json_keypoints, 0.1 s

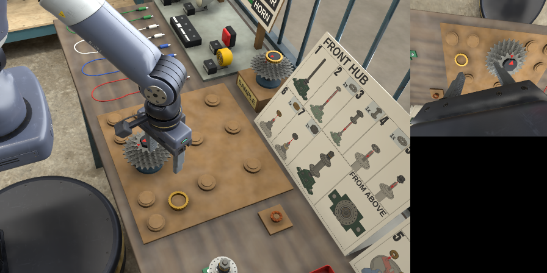R 385 -267 114, 1 1 -100, -39 92 0, 69. Base. Camera 213 -766 828, 30 56 -77, 92 -40 7
{"arm": {"points": [384.6, -267.4, 234.4, 403.0, -307.5, 114.2, 367.8, -225.5, 114.6]}, "base": [0.0, 0.0, 0.000]}

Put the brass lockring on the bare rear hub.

{"arm": {"points": [392.5, -308.2, 209.2, 405.4, -345.8, 89.0, 381.1, -268.7, 89.4]}}
